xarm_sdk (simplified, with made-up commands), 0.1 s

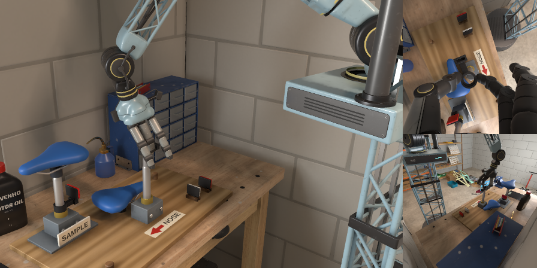R 512 447 268, -4 -29 -96, -99 16 -1, 29, tips 0 -29 175, 30 95 176, 0 23 177, -30 94 176. Camera -490 1113 801, 69 -62 -38, -66 -75 3
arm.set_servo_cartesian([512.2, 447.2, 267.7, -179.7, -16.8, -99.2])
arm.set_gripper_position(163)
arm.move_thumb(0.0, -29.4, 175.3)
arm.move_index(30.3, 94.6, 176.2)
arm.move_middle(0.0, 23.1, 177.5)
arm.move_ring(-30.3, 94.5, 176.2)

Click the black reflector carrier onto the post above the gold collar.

arm.set_servo_cartesian([508.2, 446.4, 263.5, -181.2, -17.3, -98.7])
arm.set_gripper_position(81)
arm.move_thumb(0.0, -15.7, 171.4)
arm.move_index(30.3, 94.9, 176.7)
arm.move_middle(0.0, 2.1, 170.1)
arm.move_ring(-30.3, 94.2, 176.3)
